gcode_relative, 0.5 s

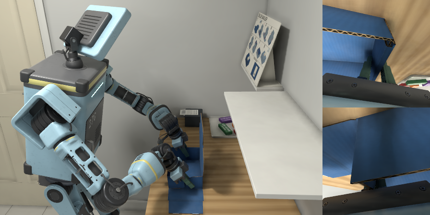R 510 -83 26, 60 2 -80, -3 100 1, 2. L 489 145 45, 42 14 -90, -1 99 15, 22. Base. Camera 501 -1133 865, -9 91 -41, 100 9 -4

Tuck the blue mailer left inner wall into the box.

T1 G91 G1 X0.0 Y0.0 Z0.0 A0.0 B0.0 C0.0 S0.0
T2 G91 G1 X-8.9 Y-3.9 Z2.7 A-7.8 B8.6 C1.2 S18.2
